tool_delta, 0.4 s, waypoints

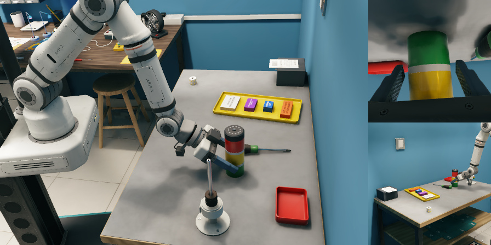R 85 700 803, 80 57 -18, 21 0 98, 72. Camera 748, -5 57 82, 100 9 0

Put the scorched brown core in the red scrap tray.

R513486445503507503500
